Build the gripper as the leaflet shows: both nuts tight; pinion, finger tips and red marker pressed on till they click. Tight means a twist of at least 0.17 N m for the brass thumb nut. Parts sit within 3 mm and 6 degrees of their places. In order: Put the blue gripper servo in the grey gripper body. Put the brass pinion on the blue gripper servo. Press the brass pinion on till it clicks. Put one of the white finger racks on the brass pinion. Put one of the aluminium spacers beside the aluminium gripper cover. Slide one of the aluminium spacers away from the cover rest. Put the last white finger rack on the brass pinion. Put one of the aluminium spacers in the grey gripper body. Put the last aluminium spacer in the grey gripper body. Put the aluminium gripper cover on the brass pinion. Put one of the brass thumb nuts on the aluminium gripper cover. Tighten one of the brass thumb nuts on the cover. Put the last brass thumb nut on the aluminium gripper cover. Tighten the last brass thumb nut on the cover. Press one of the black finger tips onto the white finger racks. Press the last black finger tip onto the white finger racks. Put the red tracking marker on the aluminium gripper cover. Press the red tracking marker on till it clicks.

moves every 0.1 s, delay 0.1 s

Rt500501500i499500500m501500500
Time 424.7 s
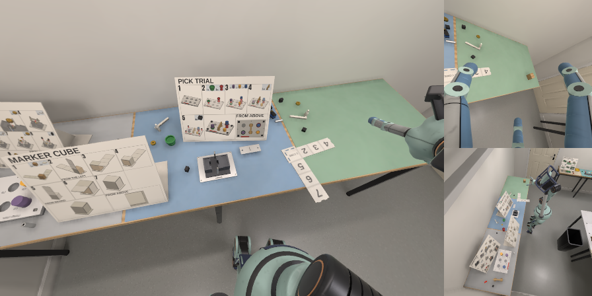C558 R609572313552549570585472456142t500418647i571541647m429541647e521508211 E505559

R500498508498496498500t500512500i490494500m510494500
R499496521494489494500
R499494536490481488500t500510499i491495499m509495499
R497493549488475484500t500507499i491495499m509495499
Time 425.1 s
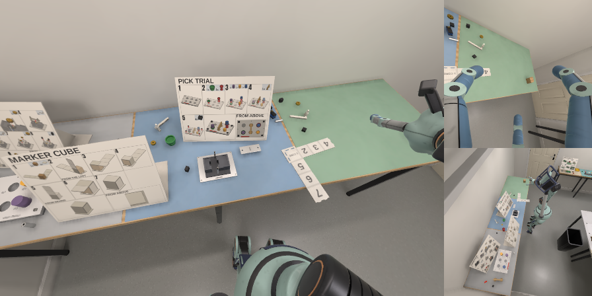C558 R609571319547551572588464468125t500429647i561535647m439535647e524507214 E505559

R495495557486470482500t500506500i490495500m510495500
R492498561485467480500t500505500i490494500m510494500
R489502561486466478500t500506500i489494500m511494500
R487507560487465478500t500507500i490494500m510494500
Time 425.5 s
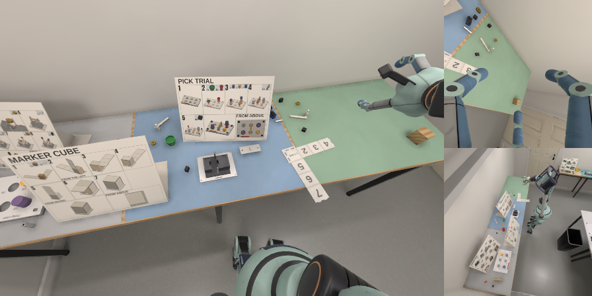C558 R606570344529557577577438517103t500437647i550529647m450529647e539502228 E505559

R484513559488464478500t500508500i490494500m510494500
R483518557489464478500t500509500i490494500m510494500
R481524555489463478500t500509500i490494500m510494500
R480529552490463478500t500509500i490494500m510494500
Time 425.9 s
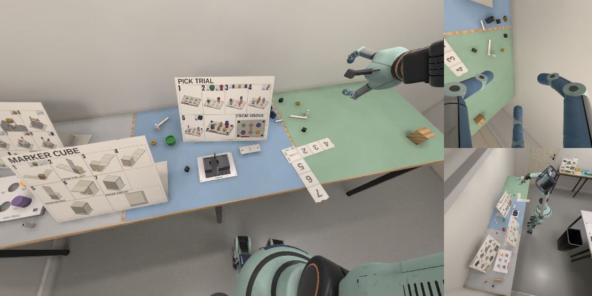C558 R599577369508565575532427560078t500447646i538522647m462522647e553503249 E505559

R479533549491463478500t500511500i490494500m510494500
R477537545491464479500t500512500i495497500m505497500
R476542542492464480500t500512500i496497500m504497500
R476545539493464480500t500512500i497498500m503498500
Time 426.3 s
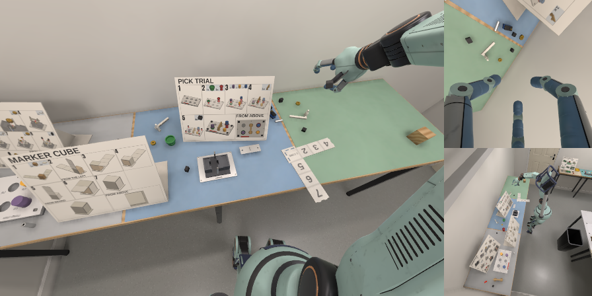C558 R589592389493576564472437572054t500461647i528516647m472516647e562511272 E505559

R477548534493465481500t500502500i495497499m505497499
R477550530494466482500t500504498i490495497m510495497
R476553526494466483500t500502500i498499500m502499500
R476554523494467483500t500506499i496498499m504498499
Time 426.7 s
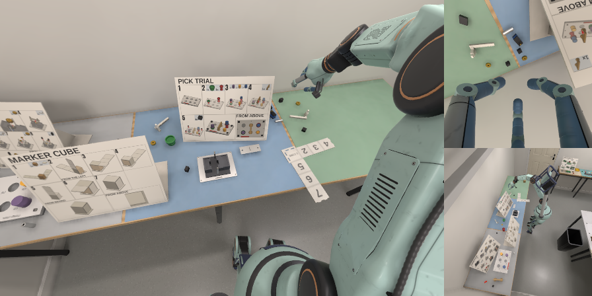C558 R579614403486586549423459550038t500468646i521512645m479512645e565526293 E505559

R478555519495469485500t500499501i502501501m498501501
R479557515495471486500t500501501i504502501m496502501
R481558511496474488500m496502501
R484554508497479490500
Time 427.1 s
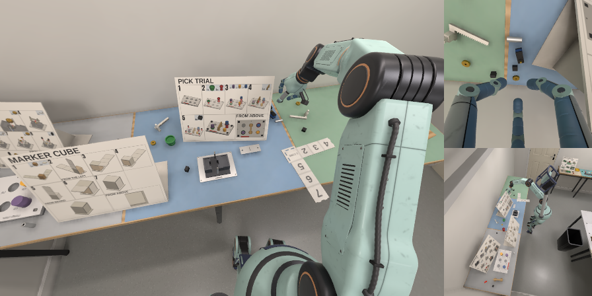C558 R570639410487593534402482511040t500470647i523513646m477513646e564544309 E505559

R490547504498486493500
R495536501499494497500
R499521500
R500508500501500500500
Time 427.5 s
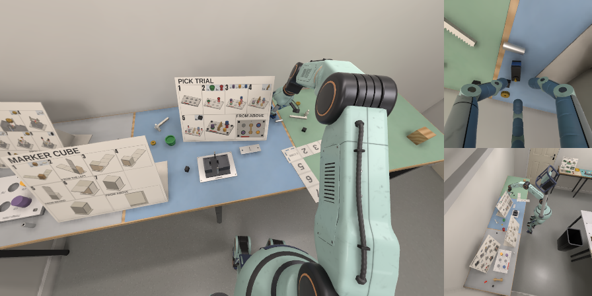C558 R566657412489595529401490494041t500471647i525514646m475514646e562558317 E505559

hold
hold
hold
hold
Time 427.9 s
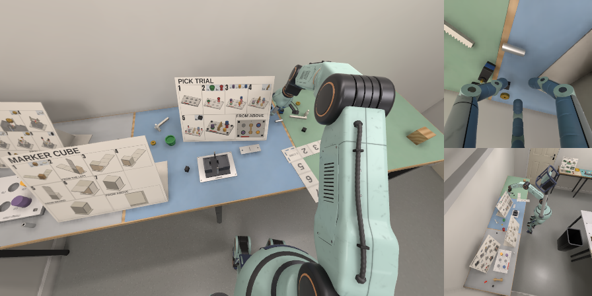C558 R566658412489595530401490494041t500471647i525514646m475514646e562558318 E505559

hold
R500486499500503500500
R501472496501506501500
R505461487507513502500
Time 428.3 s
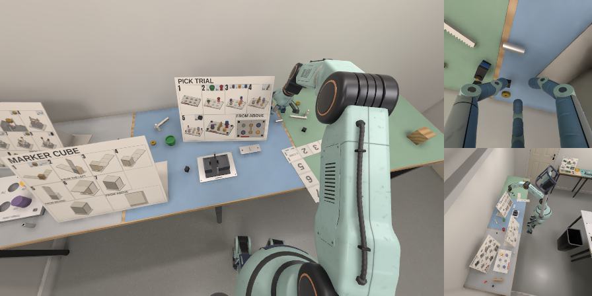C558 R566654412489595530401490497041t500471647i525514646m475514646e561557317 E505559

R510458476513521503500
R514462464517525505500
R517471456518527506500
R522479449512529507500
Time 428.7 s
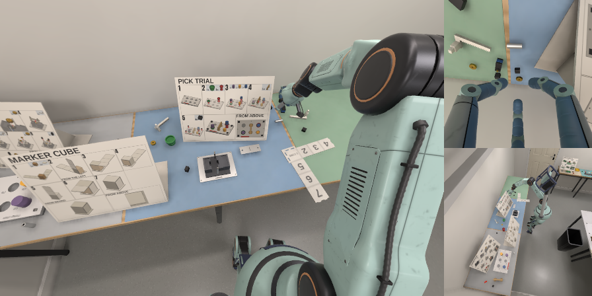C558 R571637401496585552405481525042t500471647i525514646m475514646e561535303 E505559

R525484446505530509500
R520490454499524508500
R516495463495517506500
R514497468493514505500
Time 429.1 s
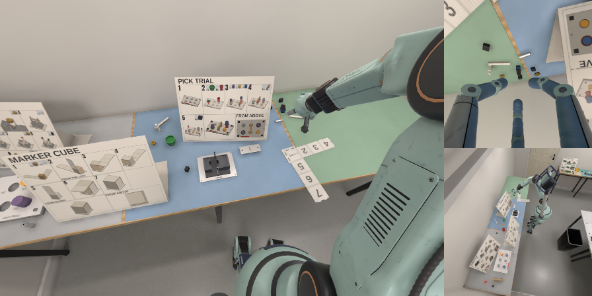C558 R580630380508582557424469556042t500471647i525514646m475514646e560519286 E505559

R514498471493512504500
R513497473494510503500
R509498482496506501500
R504500492498503500500
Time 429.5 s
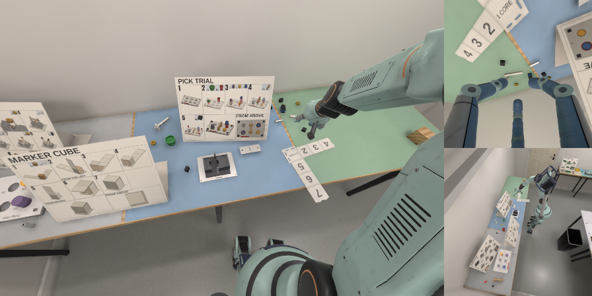C558 R585629368512587549436470570042t500471647i525514646m475514646e560515279 E505559

hold
hold
hold
B500499501
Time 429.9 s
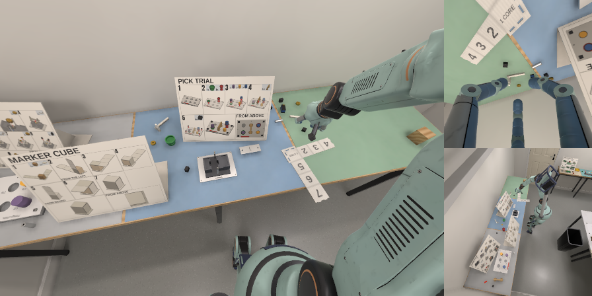C558 R586629367513587548437470572042t500471647i525514646m475514646e560514278 E505559

B501496503
B503493506
B504489509
B505485512
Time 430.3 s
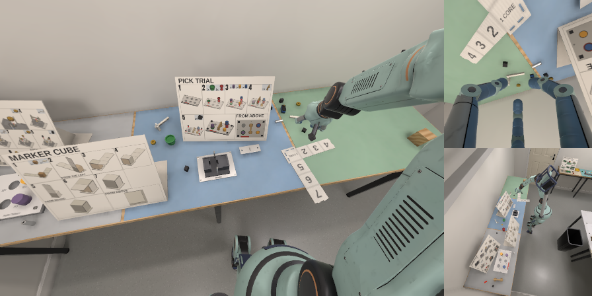C558 R586629367513587548437470572042t500471647i525514646m475514646e560514278 E505559

B507481516
B508478518
B509476520
B510473523
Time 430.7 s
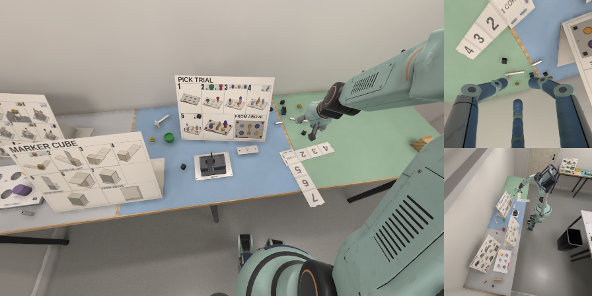C558 R586629367513587547437471572042t500471647i525514646m475514646e559514277 E505559

B511470525
B512468527
B513466529
B514465530
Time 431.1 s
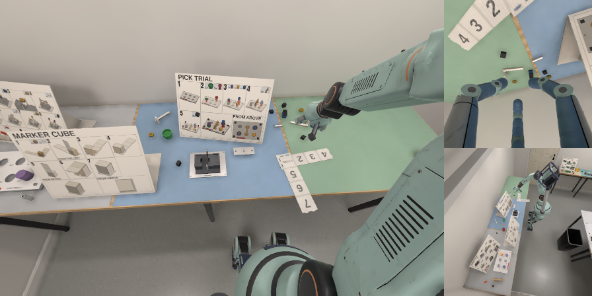C558 R586629367513587547437470572042t500471647i525514646m475514646e558514277 E505559

B514463531
B514462532
B515462532
B515461532
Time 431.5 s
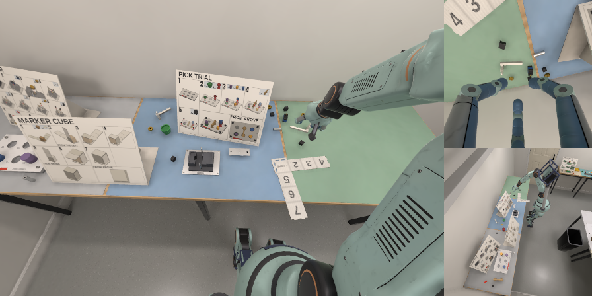C558 R586629367513587547437470572042t500471647i525514646m475514646e558514277 E505559

B515461532
B514462532
B514464531
B513465530
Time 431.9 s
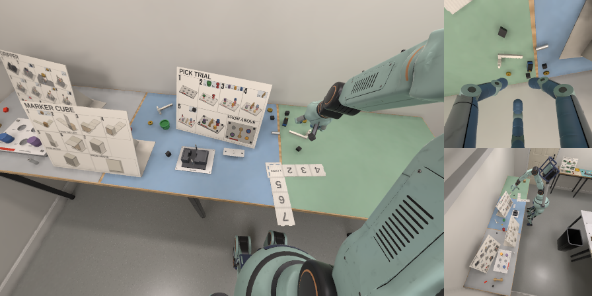C558 R586629367513587547437470572042t500471647i525514646m475514646e558514277 E505559

B513466528
B512468527
B511471525
B510473523
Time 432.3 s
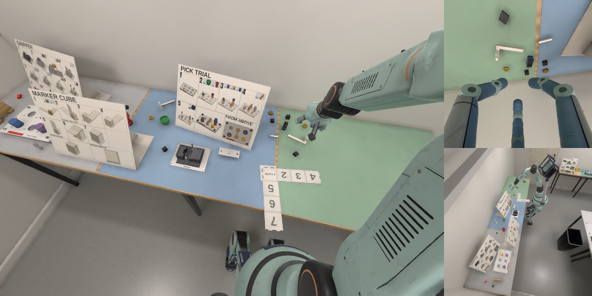C558 R586629367513587547437470572042t500471647i525514646m475514646e558514277 E505559

B509475521
B508478518
B507482515
B505486512
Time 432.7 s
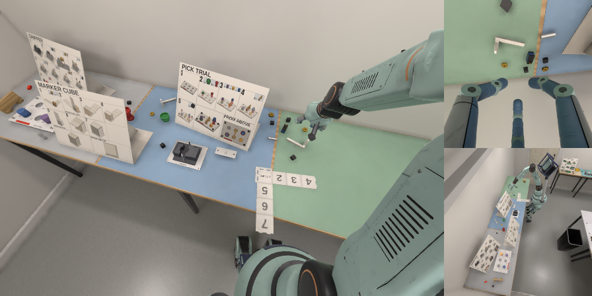C558 R586629367513587547437470572042t500471647i525514646m475514646e559514277 E505559

B504489509
B503492506
B501496503
B501496503
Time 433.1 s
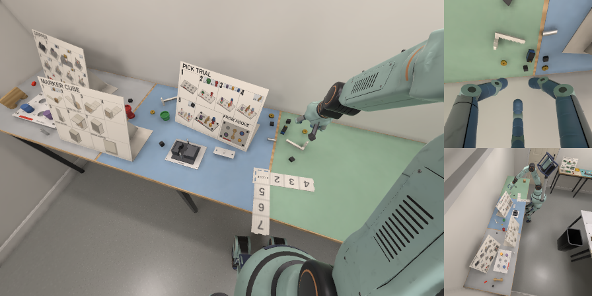C558 R586629367513587547437470572042t500471647i525514646m475514646e559514278 E505559

B505491507
B510483513
B513476517
B514473518
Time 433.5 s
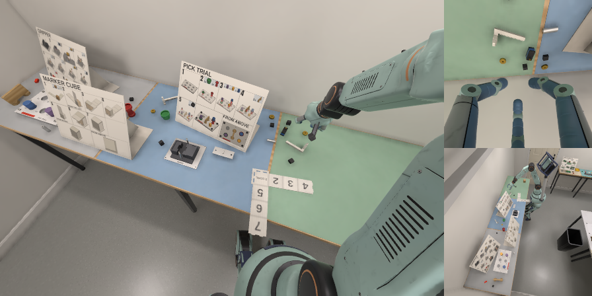C558 R586629367513587548437471572042t500471647i525514646m475514646e559514277 E505559

B513475516
B510482512
B505491507
hold
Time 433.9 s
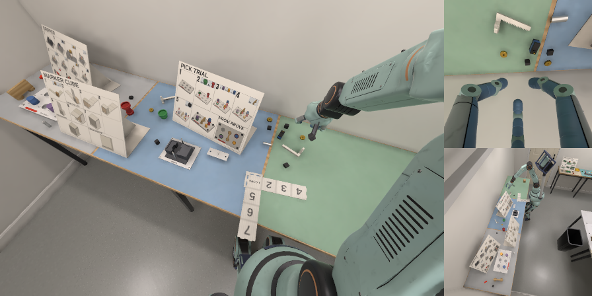C558 R586629367513587547437470572042t500471647i525514646m475514646e559514277 E505559

hold
hold
hold
hold
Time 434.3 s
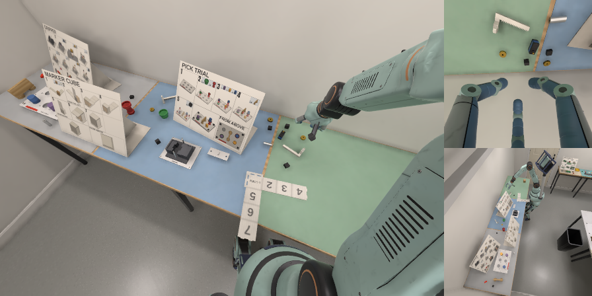C558 R586629367513587548437470572042t500471647i525514646m475514646e560514278 E505559

hold
hold
Ri499500500m497502500
Rm495503501
hold
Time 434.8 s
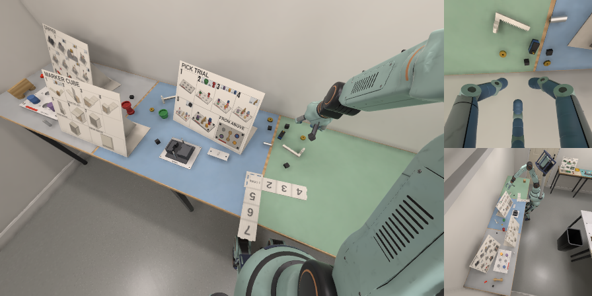C558 R586629367513587547437470572042t500471647i525514646m474515646e560514278 E505559

Rm495503501
Rm495503501
Rm495503501
Rm495503501
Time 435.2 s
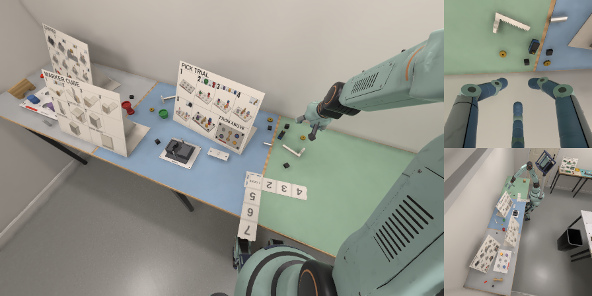C558 R586629367513587547437470572047t500471647i524514646m468518648e560514278 E505559

Rm495503501
Rm495503500
Rm495503500
Rm495503500
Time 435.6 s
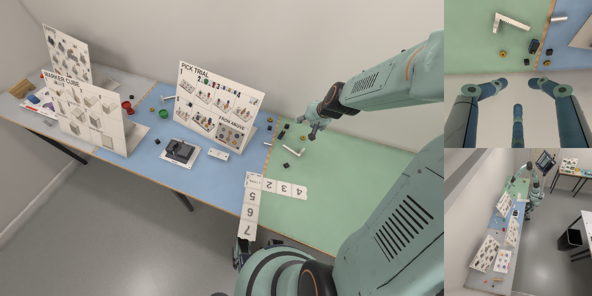C558 R586629367513587547437470572051t500471647i524514646m462522649e560514278 E505559

Rm495503500
R499501501m482511499
R494503507496501502500m482511498
R489507514491503505500m482510497
